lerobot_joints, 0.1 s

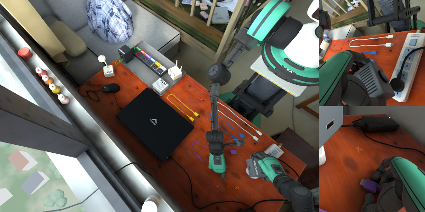R joints 61 6 -51 58 61 -56 -1, 602 84 -4, -22 27 -94, 78 63 0, 18, tips 17 24 106, 17 70 107, 7 43 74, -10 40 66, -22 39 59. L joints 96 39 -90 68 123 -98 -107, 520 185 121, 2 0 -100, 74 67 1, 69, tips 16 -5 124, 21 -90 126, 4 -90 125, -13 -89 122, -28 -92 108. Torso joints 212. Base. Camera 843 -87 878, -27 -31 -91, -70 71 -3
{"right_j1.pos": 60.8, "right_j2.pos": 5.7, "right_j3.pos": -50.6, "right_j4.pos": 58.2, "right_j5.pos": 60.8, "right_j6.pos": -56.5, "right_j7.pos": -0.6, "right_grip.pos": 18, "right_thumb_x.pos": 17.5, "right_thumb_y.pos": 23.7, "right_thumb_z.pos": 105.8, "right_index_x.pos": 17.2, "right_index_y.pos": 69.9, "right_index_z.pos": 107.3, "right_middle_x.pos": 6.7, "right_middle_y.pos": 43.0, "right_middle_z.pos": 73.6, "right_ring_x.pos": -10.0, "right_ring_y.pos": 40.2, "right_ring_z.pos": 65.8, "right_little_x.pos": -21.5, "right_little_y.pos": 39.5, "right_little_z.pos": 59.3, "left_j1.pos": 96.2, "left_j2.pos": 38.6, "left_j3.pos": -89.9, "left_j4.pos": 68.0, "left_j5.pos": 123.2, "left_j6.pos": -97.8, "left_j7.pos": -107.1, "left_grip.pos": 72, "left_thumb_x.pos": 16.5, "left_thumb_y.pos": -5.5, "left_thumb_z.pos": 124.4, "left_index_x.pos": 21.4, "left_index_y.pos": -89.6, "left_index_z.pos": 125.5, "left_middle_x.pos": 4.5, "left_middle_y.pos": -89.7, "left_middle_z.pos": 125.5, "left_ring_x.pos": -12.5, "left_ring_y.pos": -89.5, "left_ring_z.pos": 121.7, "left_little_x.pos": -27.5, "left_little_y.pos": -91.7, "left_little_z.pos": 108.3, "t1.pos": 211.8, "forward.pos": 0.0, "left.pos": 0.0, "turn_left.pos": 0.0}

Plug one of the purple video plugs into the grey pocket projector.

{"right_j1.pos": 60.2, "right_j2.pos": 5.8, "right_j3.pos": -49.9, "right_j4.pos": 57.6, "right_j5.pos": 61.5, "right_j6.pos": -55.9, "right_j7.pos": -0.7, "right_grip.pos": 19, "right_thumb_x.pos": 17.0, "right_thumb_y.pos": 23.5, "right_thumb_z.pos": 106.0, "right_index_x.pos": 17.2, "right_index_y.pos": 70.0, "right_index_z.pos": 107.4, "right_middle_x.pos": 6.7, "right_middle_y.pos": 43.0, "right_middle_z.pos": 73.7, "right_ring_x.pos": -10.0, "right_ring_y.pos": 40.2, "right_ring_z.pos": 65.8, "right_little_x.pos": -20.9, "right_little_y.pos": 39.5, "right_little_z.pos": 58.7, "left_j1.pos": 96.3, "left_j2.pos": 38.6, "left_j3.pos": -89.9, "left_j4.pos": 67.9, "left_j5.pos": 123.3, "left_j6.pos": -97.8, "left_j7.pos": -107.1, "left_grip.pos": 57, "left_thumb_x.pos": 17.7, "left_thumb_y.pos": -66.5, "left_thumb_z.pos": 103.5, "left_index_x.pos": 20.4, "left_index_y.pos": -54.2, "left_index_z.pos": 120.3, "left_middle_x.pos": 4.4, "left_middle_y.pos": -71.0, "left_middle_z.pos": 122.3, "left_ring_x.pos": -11.5, "left_ring_y.pos": -81.2, "left_ring_z.pos": 120.9, "left_little_x.pos": -27.8, "left_little_y.pos": -90.6, "left_little_z.pos": 108.3, "t1.pos": 211.8, "forward.pos": 0.0, "left.pos": 0.0, "turn_left.pos": 0.0}
